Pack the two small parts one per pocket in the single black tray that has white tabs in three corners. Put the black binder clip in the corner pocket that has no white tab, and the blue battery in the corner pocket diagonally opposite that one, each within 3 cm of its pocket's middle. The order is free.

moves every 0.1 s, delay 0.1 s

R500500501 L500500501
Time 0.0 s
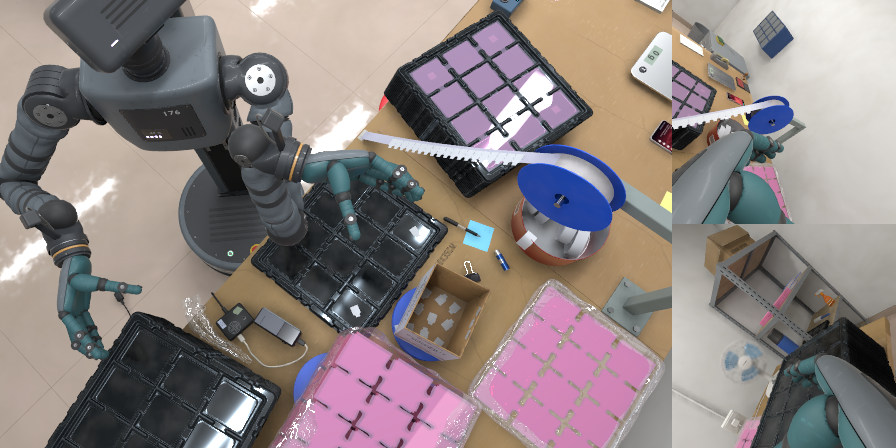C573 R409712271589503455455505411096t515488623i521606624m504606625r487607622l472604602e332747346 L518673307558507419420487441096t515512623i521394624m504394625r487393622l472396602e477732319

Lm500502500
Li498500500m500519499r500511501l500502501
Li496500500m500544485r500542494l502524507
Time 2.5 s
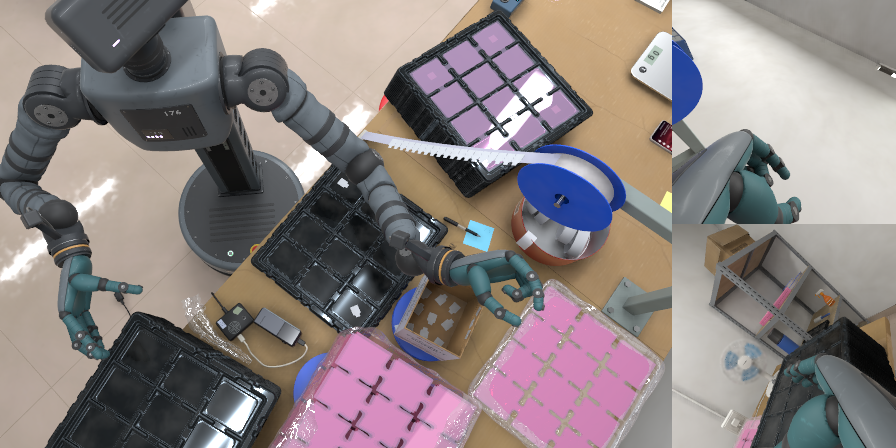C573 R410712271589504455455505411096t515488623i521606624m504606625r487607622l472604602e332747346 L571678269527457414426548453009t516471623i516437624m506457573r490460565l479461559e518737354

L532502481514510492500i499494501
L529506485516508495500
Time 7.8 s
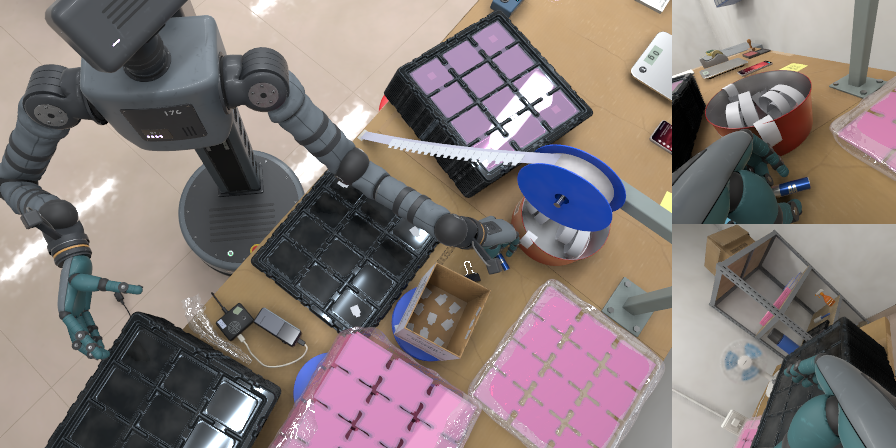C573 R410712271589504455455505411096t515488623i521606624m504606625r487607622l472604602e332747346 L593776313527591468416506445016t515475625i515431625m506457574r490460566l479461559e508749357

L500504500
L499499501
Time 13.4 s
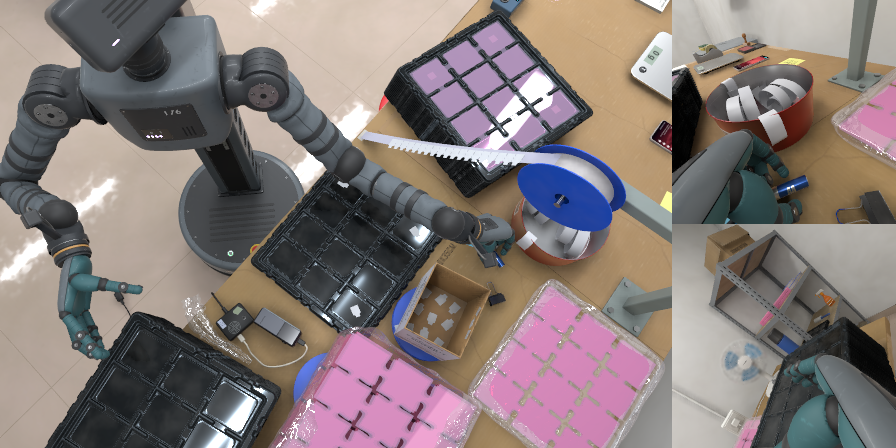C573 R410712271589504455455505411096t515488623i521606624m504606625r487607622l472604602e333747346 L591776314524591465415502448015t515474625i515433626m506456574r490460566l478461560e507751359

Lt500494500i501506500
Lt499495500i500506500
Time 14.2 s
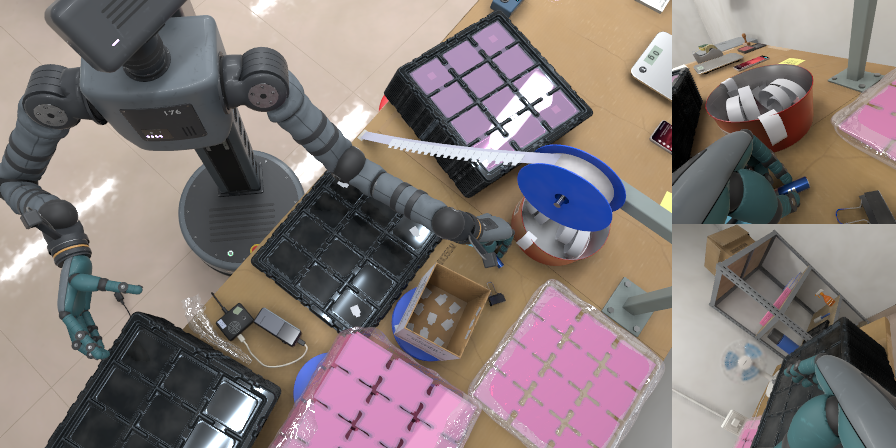C573 R410712271589504455455505411096t515488623i521606624m504606625r487607622l472604602e333747346 L591776314524591465415502448003t516467625i516443626m506456573r490460565l479461559e507751359

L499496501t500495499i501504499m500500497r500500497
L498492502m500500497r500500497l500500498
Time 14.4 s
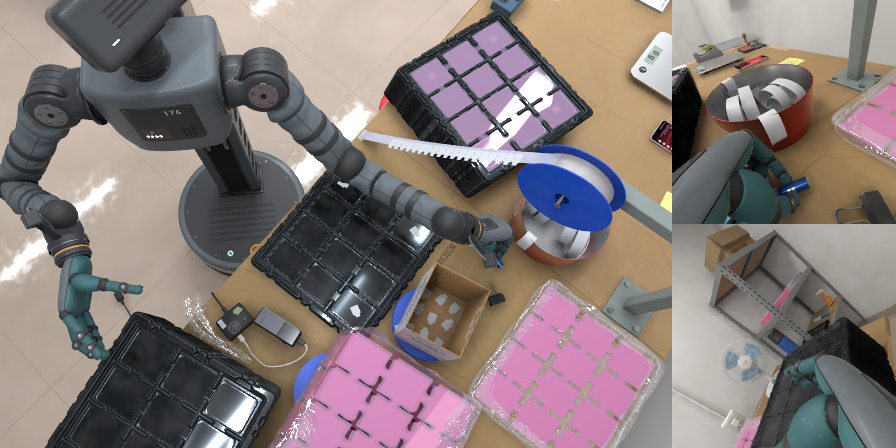C573 R410712271589504455455505411096t515488623i521606624m504606625r487607622l472604602e333747346 L591776314524591465415502448003t516467624i516443626m506456571r490460563l479460557e507751359

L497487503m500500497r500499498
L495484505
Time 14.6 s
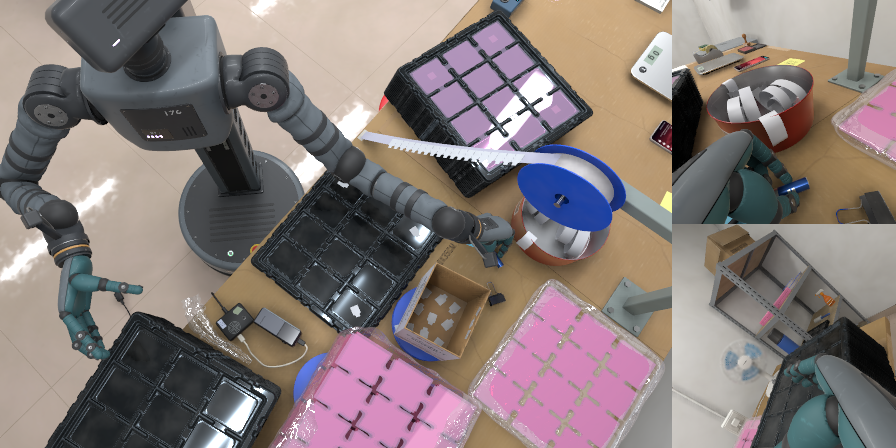C573 R410712271589504455455505411096t515488623i521606624m504606625r487607622l472604602e333747346 L590774314524591465415502448003t515467625i516442626m506456569r490460562l479460556e507751359

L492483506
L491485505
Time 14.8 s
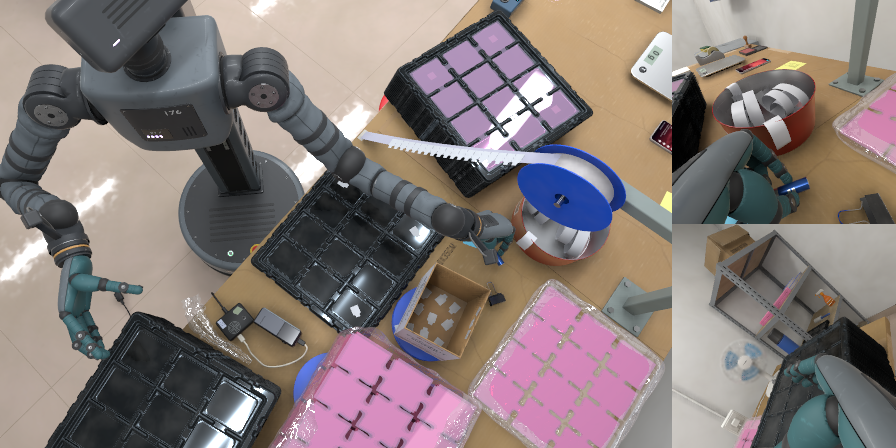C573 R410712271589504455455505411096t515488623i521606624m504606625r487607622l472604602e333747346 L590772315524591465415502448003t515467625i516442626m506456568r490459561l479460555e507751359

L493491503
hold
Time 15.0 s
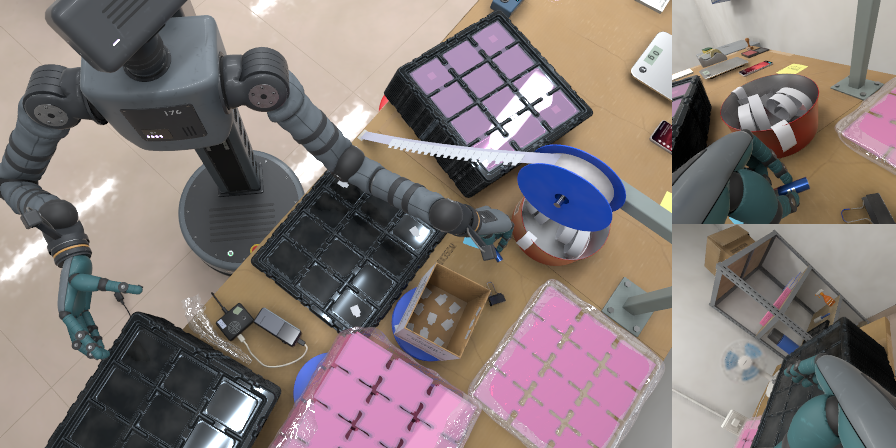C573 R410712271589503455455505411096t515488623i521606624m504606625r487607622l472604602e332747346 L588768316524591465415502448003t515467625i516442626m506456568r490459561l479460555e506752360

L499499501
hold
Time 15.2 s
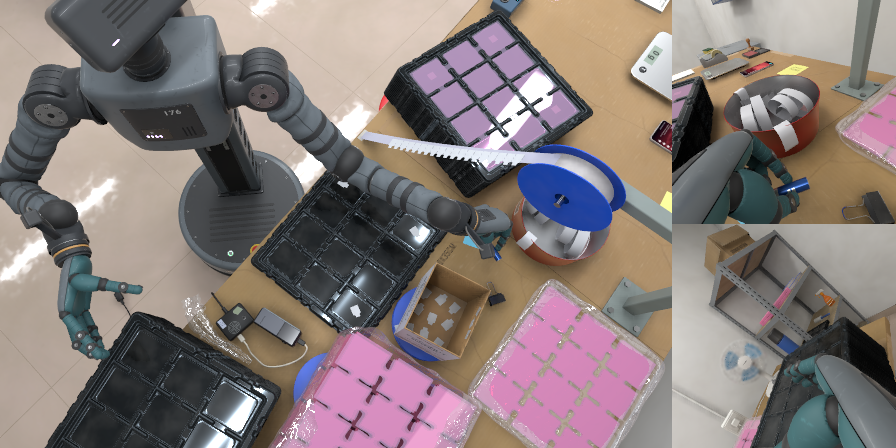C573 R410712271589504455455505411096t515488623i521606624m504606625r487607622l472604602e333747346 L587768316524591465415502448003t515467625i516442626m506456568r490459561l479460555e506752360

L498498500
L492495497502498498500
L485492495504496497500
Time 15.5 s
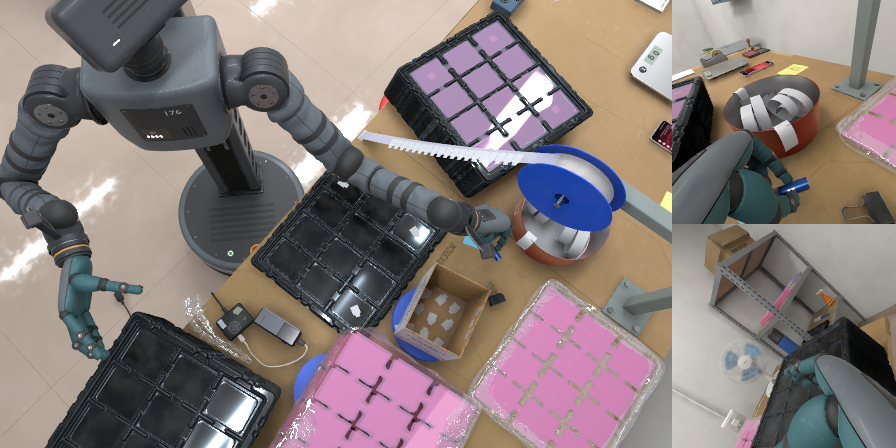C573 R410712271589504455455505411096t515488623i521606624m504606625r487607622l472604602e333747346 L587767316524591466415503448003t515467625i516442626m506456568r490459561l479460555e506752359

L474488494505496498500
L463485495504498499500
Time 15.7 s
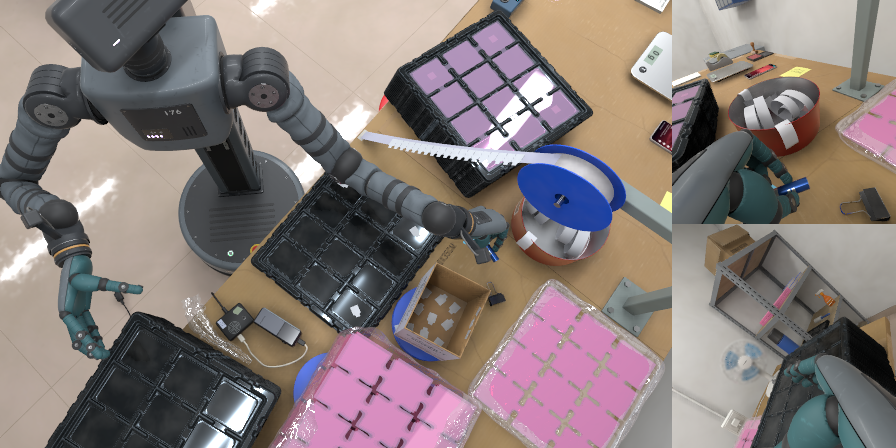C573 R410712271589504455455505411096t515488623i521606624m504606625r487607622l472604602e333747346 L583765315527591470417507445003t515467625i516442626m506456568r490459561l479460555e504753358

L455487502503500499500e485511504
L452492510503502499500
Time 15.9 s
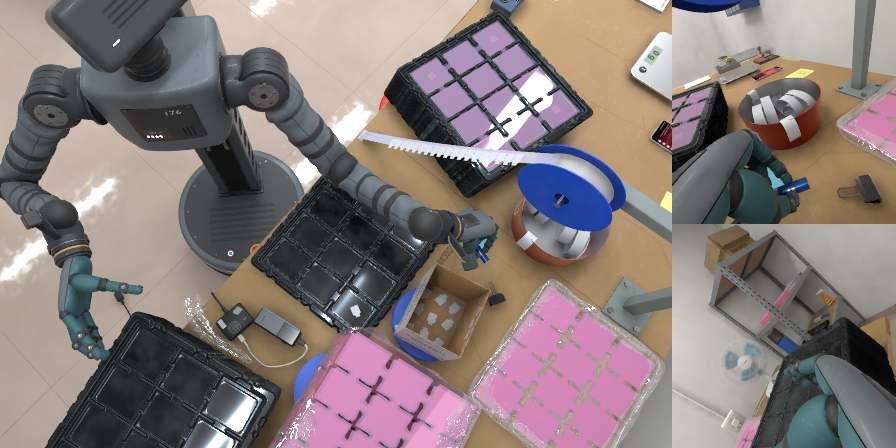C573 R410712271589504455455505411096t515488623i521606624m504606625r487607622l472604602e333747346 L574762314529592472417509444003t515467625i516442626m506456568r490459561l479460555e500755358

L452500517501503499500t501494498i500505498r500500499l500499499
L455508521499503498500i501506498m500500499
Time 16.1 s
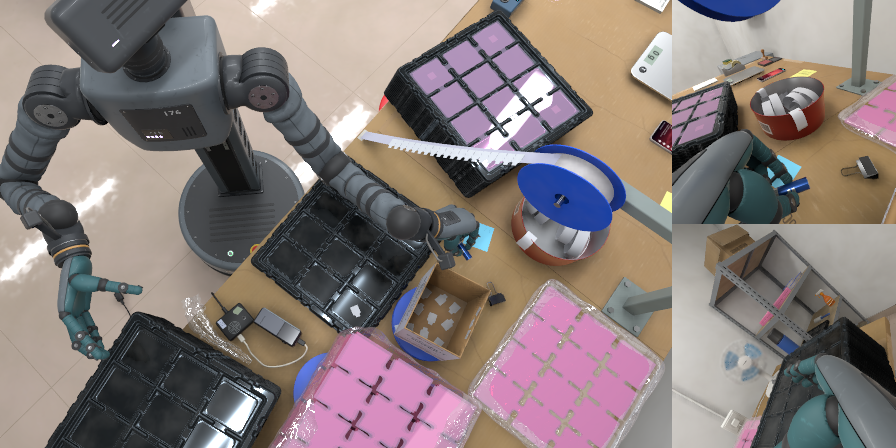C573 R410712271589503455455505411096t515488623i521606624m504606625r487607622l472604602e333747346 L564761317529592473417511446003t515467625i516442626m506456568r490459561l479460555e495760363

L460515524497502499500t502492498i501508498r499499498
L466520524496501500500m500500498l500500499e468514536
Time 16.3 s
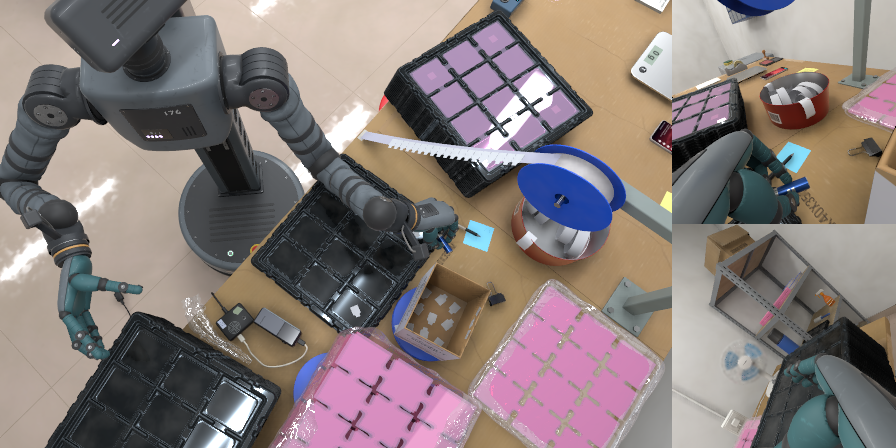C573 R410712271589503455455505411096t515488623i521606624m504606625r487607622l472604602e333747346 L554763321530591471416512447003t516467624i516442626m506456568r490459560l479460554e488764370

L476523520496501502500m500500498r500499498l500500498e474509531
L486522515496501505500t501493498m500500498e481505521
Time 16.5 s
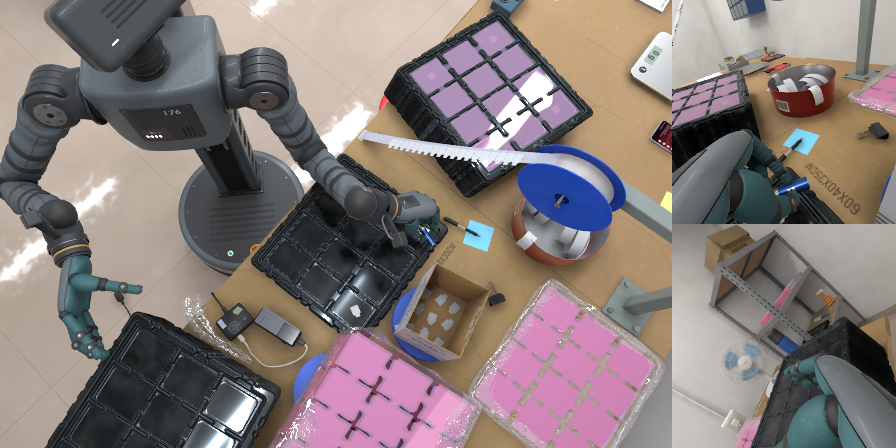C573 R410712271589503455455505411096t515488623i521606624m504606625r487607622l472604602e333747346 L547768326530590468415510448003t516467624i516443626m506456567r490458559l478459554e481766377

L494518508497500505500i501506498e491502513
L498514503499500503500t500496499i500504499m500500501l501500500e499500509
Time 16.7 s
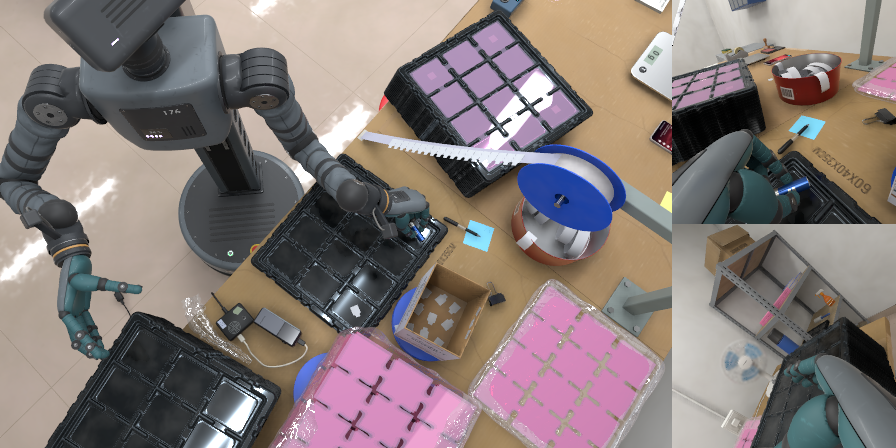C573 R410712271589503455455505411096t515488623i521606624m504606625r487607622l472604602e333747346 L545772328527590466415506448003t516467624i516443626m507456566r490458558l478459553e480766379

L500508501t500499500i500501500m500500501l500500501e502500504
Lt500501500i500499500
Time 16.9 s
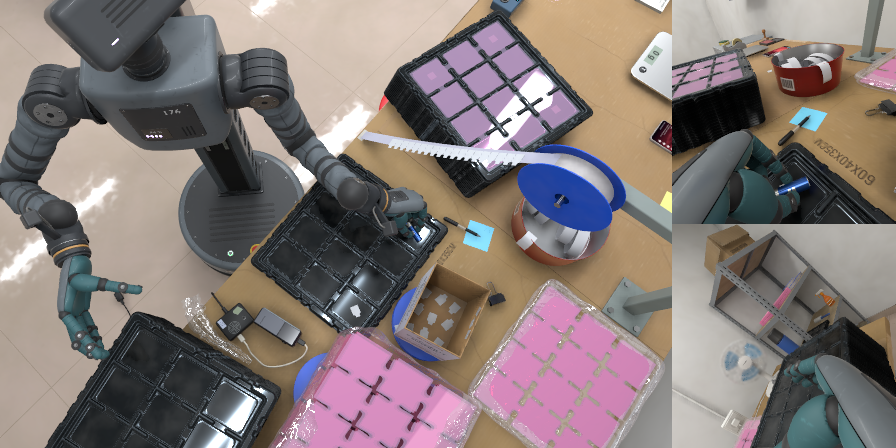C573 R410712271589503455455505411096t515488623i521606624m504606625r487607622l472604602e333747346 L545775329525590465415503448003t516467624i516442626m507456566r490458558l479459553e479766382

Lt500501500
Lt500502500i500498500
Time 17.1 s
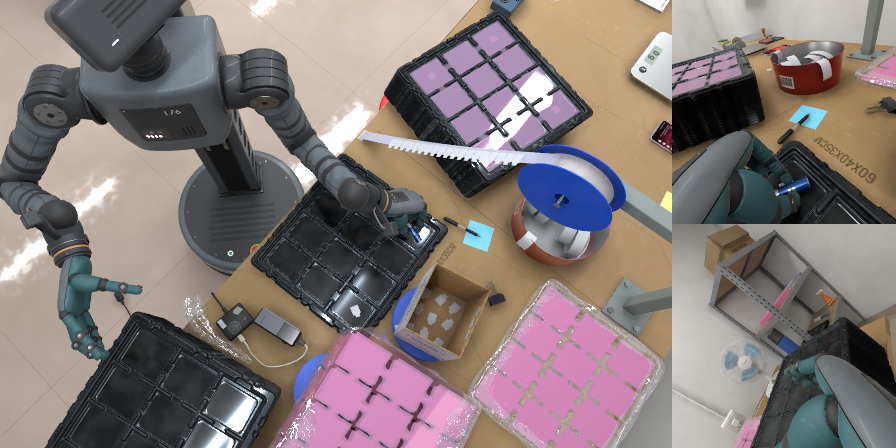C573 R410712271589503455455505411096t515488623i521606624m504606625r487607622l472604602e333747346 L545775329525590465415503448005t516468625i516442626m507456566r490458558l478459553e479766382

Lt500502500i499497500
Lt500505500i499493500m500500501r500501502l500500501
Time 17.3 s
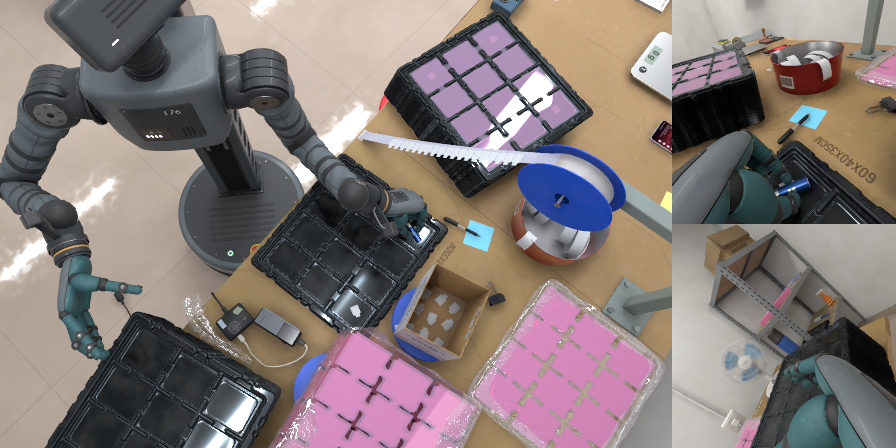C573 R410712271589503455455505411096t515488623i521606624m504606625r487607622l472604602e333747346 L545775329525590465415503448006t516469625i516441626m507456566r490458558l478459553e479766382

Lt499504499i499494499m500500502r500500503l500500502
Lt500501499i500496499r500500504
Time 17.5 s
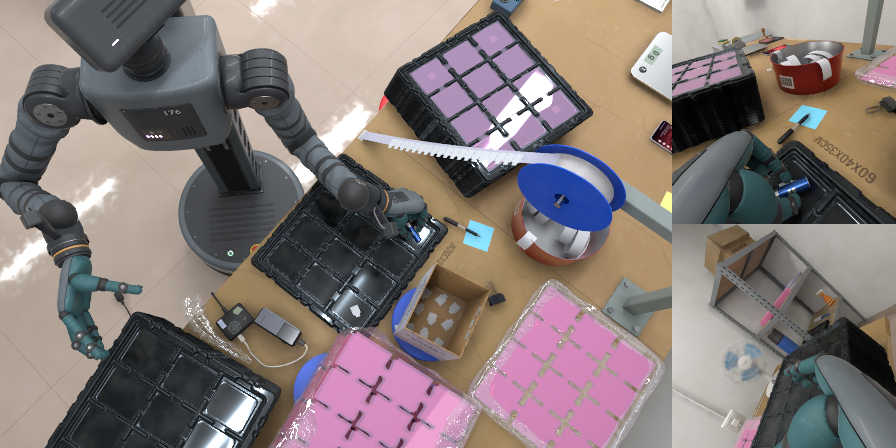C573 R410712271589503455455505411096t515488623i521606624m504606625r487607622l472604602e333747346 L545775329525590465415503448010t516472625i515437626m507456567r490459559l478460554e479766382

Lt499499500m500500502r499500504
Lm500500502r500500502l500500502
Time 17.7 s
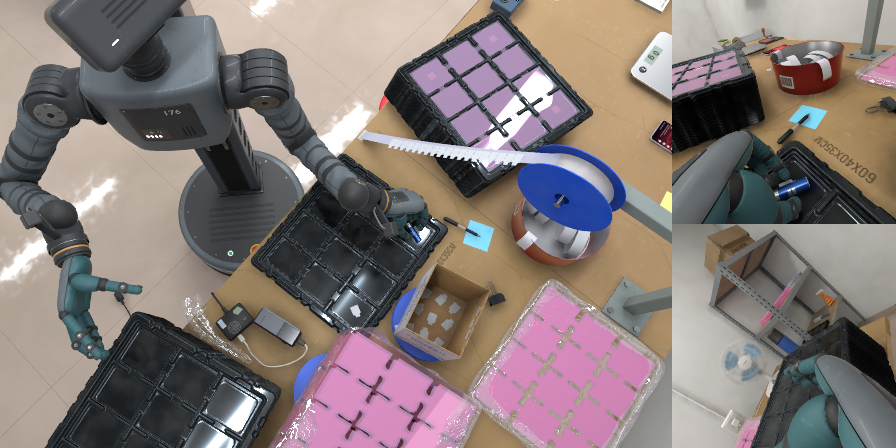C573 R410712271589503455455505411096t515488623i521606624m504606625r487607622l472604602e333747346 L545775329525590465415503448012t516472624i515435625m507456568r490458562l478460555e479766382

Lm500500502r500500502
Li500501500m500500502r500500502
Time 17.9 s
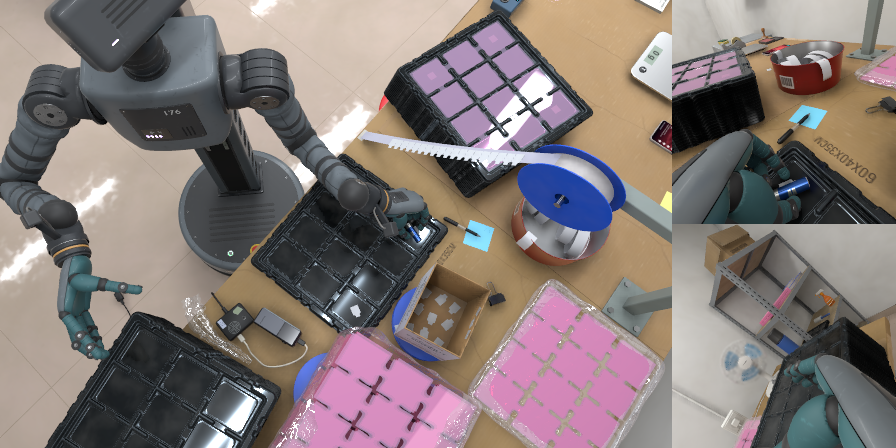C573 R410712271589503455455505411096t515488623i521606624m504606625r487607622l472604602e333747346 L545775329525590465415503448012t515471625i515435625m507456570r490458564l478460557e479766382

Lm500500502l501500502
Lm500500502r500501501
Lm499500502r500501501
Ll500501501
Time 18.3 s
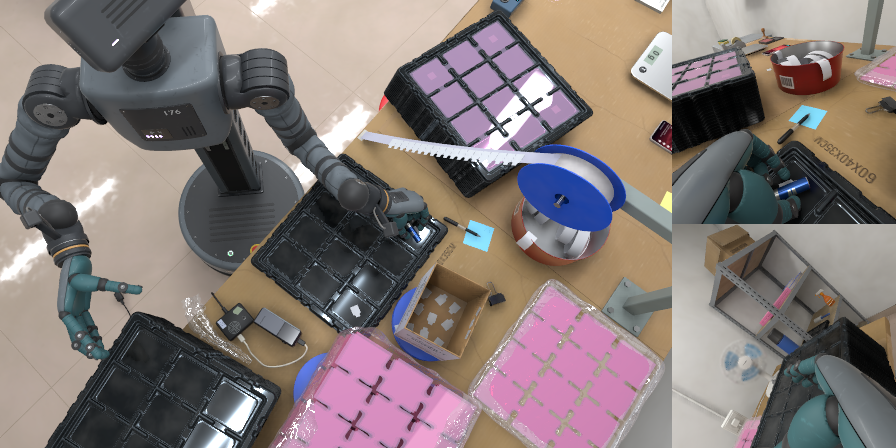C573 R410712271589503455455505411096t515488623i521606624m504606625r487607622l472604602e333747346 L545775329525590465415503448011t515471625i516436625m506456573r490460566l478460559e479766382

L500500501m500500502
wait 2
L500492501
L500484501m500501500
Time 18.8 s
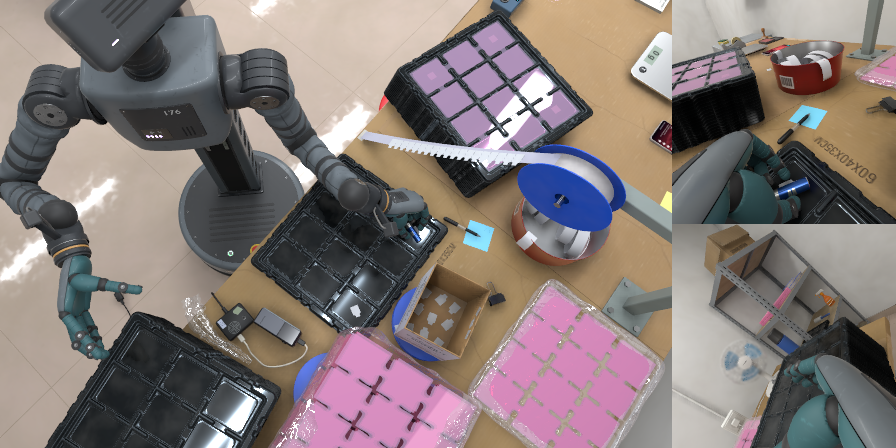C573 R410712271589503455455505411096t515488623i521606624m504606625r487607622l472604602e333747346 L545775329525591465415503448011t515471625i516436625m507456574r490460566l478461559e480766381

L499482499501504497500
L500484496502508494500t500503500i499497500
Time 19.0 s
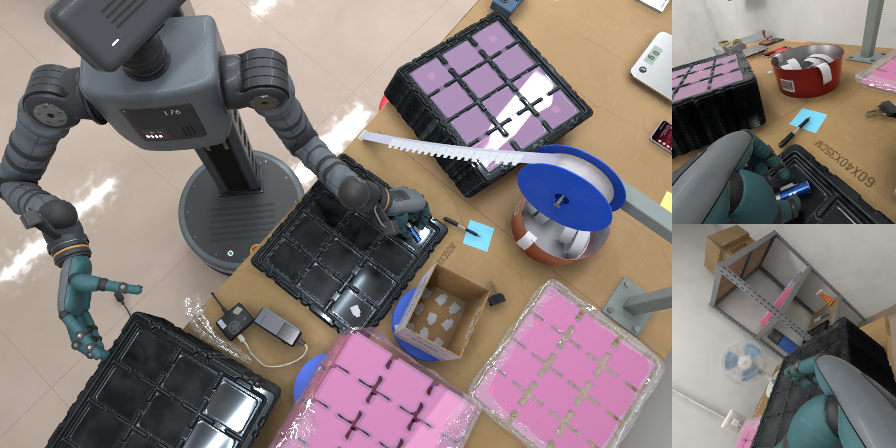C573 R410712271589503455455505411096t515488623i521606624m504606625r487607622l472604602e333747346 L545772329525590465415503448011t515471625i516436625m507456574r490460566l478461559e481766380

L504485492502512492500t500508500i499491500
L508487487502514492500t500512500i500487500
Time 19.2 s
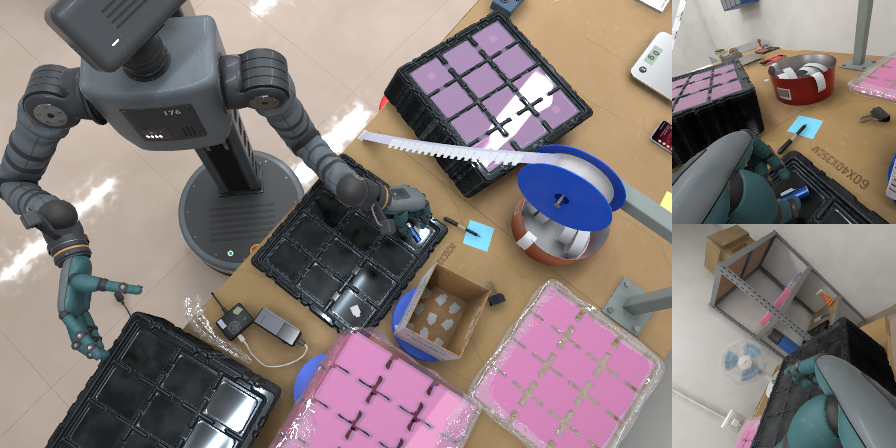C573 R410712271589503455455505411096t515488623i521606624m504606625r487607622l472604602e333747346 L546768327527590465411509455012t515473625i515434625m507457574r490460566l478461559e483766382

L513489483503515493500
L518491479504516494500i500494500e524492502
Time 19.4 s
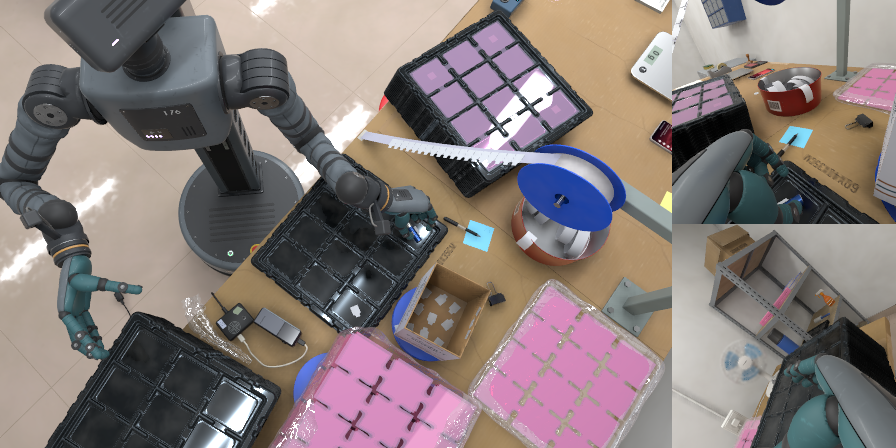C573 R410712271589503455455505411096t515488623i521606624m504606625r487607622l472604602e333747346 L548765324528589464407515466024t515480625i515426625m507457574r490460566l478461559e487765382

L525493475504517496500e530489497
L531495472504516498500e532487490
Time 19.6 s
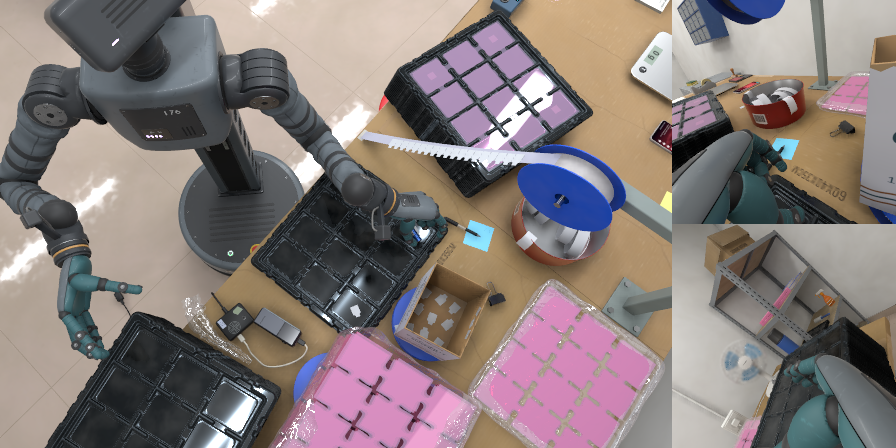C573 R410712271589503455455505411096t515488623i521606624m504606625r487607622l472604602e333747346 L552763319527589463405520478029t515483625i515423625m507457574r490460566l478461559e493762382

L536497471503514501500
L540499471501511503500
